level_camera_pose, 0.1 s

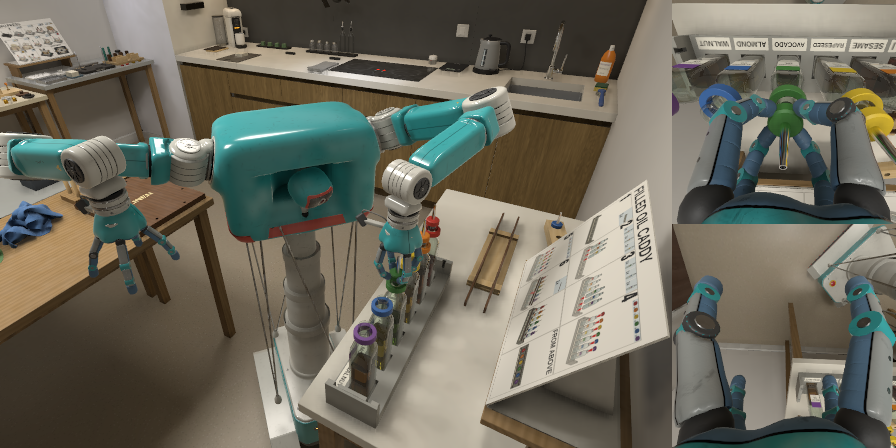R -394 487 585, 0 100 0, 95 0 32, 126, tips 0 -73 123, 72 0 123, 0 72 123, -72 0 123. L 119 560 631, -2 100 -4, -27 3 96, 26, tips 0 20 122, 19 0 123, 0 -19 123, -21 0 122. Base. Camera 1627, -1 57 82, 100 2 0
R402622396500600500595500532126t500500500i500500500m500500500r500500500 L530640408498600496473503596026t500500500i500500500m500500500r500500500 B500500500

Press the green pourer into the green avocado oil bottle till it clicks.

L530640408498600497473502596011t500478487i468500479m500532479r531500480
